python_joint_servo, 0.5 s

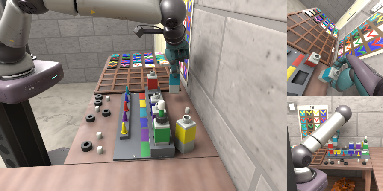R joints 18 60 50 54 -5 70 -92, 666 149 112, 14 3 -99, -19 98 0, 31, tips 15 22 124, 24 68 126, 7 68 125, -10 42 56, -22 42 51. Torso joints 595. Base. Camera 797 -510 370, -32 82 -47, 94 34 -4
arm.servo_j([0.307, 1.053, 0.873, 0.946, -0.085, 1.218, -1.611])
arm.gripper.move(0.031)
arm.move_thumb(0.015, 0.022, 0.124)
arm.move_index(0.024, 0.068, 0.126)
arm.move_middle(0.007, 0.068, 0.125)
arm.move_ring(-0.010, 0.042, 0.056)
arm.move_little(-0.022, 0.042, 0.051)
torso.move(0.595)
base.move(0.000, 0.000, 0.000)

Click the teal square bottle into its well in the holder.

arm.servo_j([0.434, 0.864, 0.814, 1.244, -0.013, 0.882, -1.322])
arm.gripper.move(0.016)
arm.move_thumb(0.017, 0.041, 0.119)
arm.move_index(0.023, 0.057, 0.123)
arm.move_middle(0.006, 0.059, 0.122)
arm.move_little(-0.021, 0.041, 0.052)
